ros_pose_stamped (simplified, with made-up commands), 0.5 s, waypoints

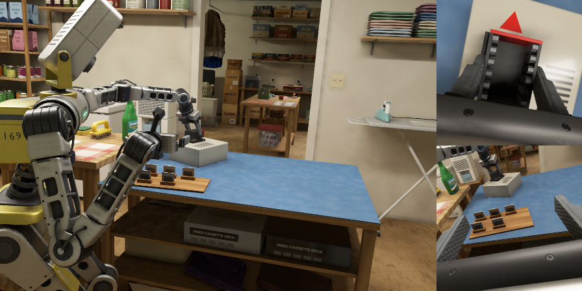R 355 -118 1046, 39 92 -7, 92 -39 1, 110. L 553 624 917, 37 31 -88, 65 -76 1, 59. Base. Camera 262 -1207 1280, 22 95 -22, 98 -21 5
right_pose: {position: {x: 0.3555, y: -0.1185, z: 1.0461}, orientation: {x: -0.608, y: -0.406, z: -0.572, w: 0.372}}
right_gripper: {position: 0.1100}
left_pose: {position: {x: 0.5533, y: 0.6235, z: 0.9169}, orientation: {x: -0.909, y: -0.335, z: -0.234, w: 0.082}}
left_gripper: {position: 0.0588}
base: {forward: 0.0000, left: 0.0000, turn_left: 0.000}

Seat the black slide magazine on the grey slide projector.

right_pose: {position: {x: 0.3557, y: -0.1186, z: 1.0458}, orientation: {x: -0.608, y: -0.406, z: -0.572, w: 0.372}}
left_pose: {position: {x: 0.5511, y: 0.6274, z: 0.8976}, orientation: {x: -0.909, y: -0.335, z: -0.234, w: 0.084}}
left_gripper: {position: 0.0548}
